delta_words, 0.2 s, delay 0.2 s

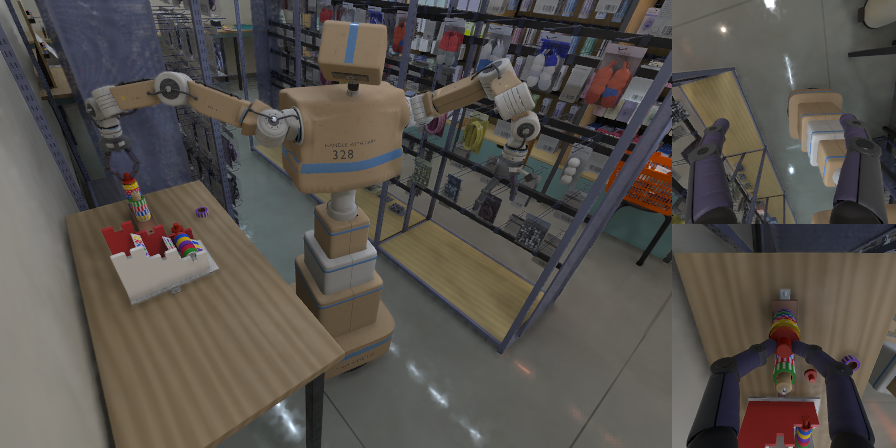R -707 609 1050, -1 100 0, 82 1 58, 15, tips 0 -16 146, 0 15 146. L 508 538 860, 0 100 0, -91 0 -42, 126, tips 0 75 146, 0 -74 147. Base. Camera 772, 3 60 80, 100 -5 0

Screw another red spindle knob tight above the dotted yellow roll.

R right 2 down 10 cw 38 close 15t500507498i500492497 L right 1 B500500500
